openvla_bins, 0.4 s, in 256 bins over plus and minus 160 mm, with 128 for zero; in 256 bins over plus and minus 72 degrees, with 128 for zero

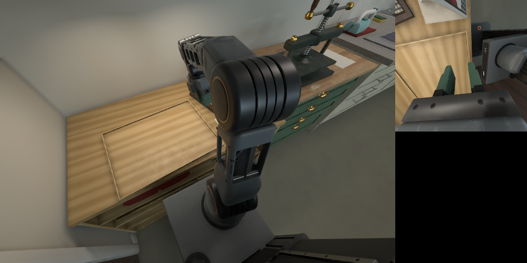R 30 -126 599, 25 70 67, 50 49 -71, 30. Base. Head -27 54. Camera 666, 0 -59 -81

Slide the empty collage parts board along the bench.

81 190 128 132 124 133 80 128 128 128 128 128
